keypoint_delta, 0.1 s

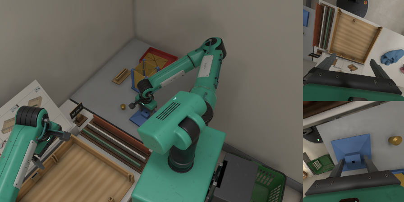R -21 1260 882, 0 100 1, -77 0 63, 64. L -347 903 464, 0 100 0, -41 0 -91, 110. Base. Camera 1316, 0 79 61, 100 -1 0

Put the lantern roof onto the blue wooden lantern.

R501502499499500501499500501 L500500500501500499501500499 B500500500
